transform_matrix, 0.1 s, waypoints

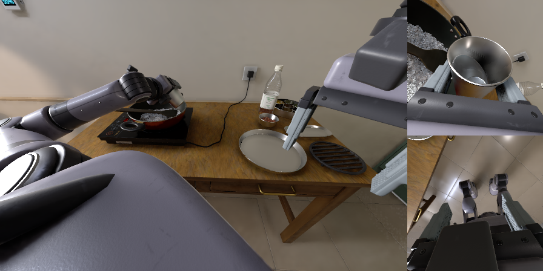R 339 42 1030, 0 0 -100, 0 -100 0, 94. L 383 555 977, 75 54 -38, 64 -45 62, 73. Camera 117 64 1172, 53 59 -61, 74 -67 0
right matrix: 1.000 0.001 -0.001 0.339 0.001 -1.000 0.001 0.042 -0.001 -0.001 -1.000 1.030; gripper: 0.094
left matrix: -0.162 0.642 0.749 0.383 0.708 -0.453 0.542 0.555 0.687 0.618 -0.381 0.977; gripper: 0.073

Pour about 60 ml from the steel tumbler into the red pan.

right matrix: 1.000 0.001 0.000 0.339 0.001 -1.000 0.001 0.042 0.000 -0.001 -1.000 1.031
left matrix: -0.229 0.572 0.788 0.374 0.783 -0.373 0.498 0.552 0.578 0.731 -0.362 0.973; gripper: 0.063
